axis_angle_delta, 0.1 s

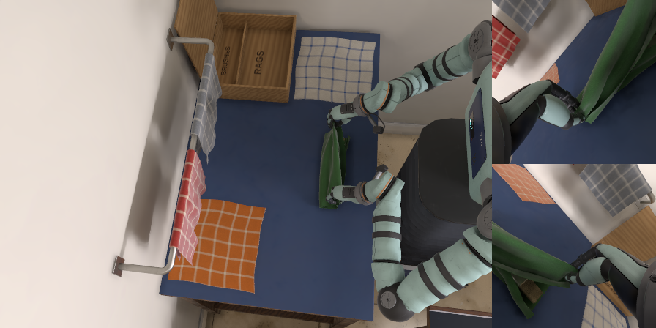R 427 -122 92, 14 0 -99, 99 0 14, 0, tips 13 37 104, 17 48 106, 3 37 104. L 401 97 35, 8 -1 -100, -100 0 -8, 7, tips 13 -29 104, 18 -48 106, 3 -50 105. Base. Camera 506 538 1364, 13 -37 -92, -99 -12 -9

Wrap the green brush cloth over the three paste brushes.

right position: 0.0 0.0 0.0; rotation: 0.28 0.49 -0.83 0.1; thumb: 0.2 1.7 -0.7; index: 0.0 -1.2 -0.4; middle: 0.1 -0.3 -0.2
left rotation: 0.02 -0.99 -0.10 0.1; gripper: 3.3; thumb: 0.0 1.2 0.0; index: 0.0 -1.4 -0.1; middle: 0.0 -1.1 0.0
base: 0.0 0.0 0.0
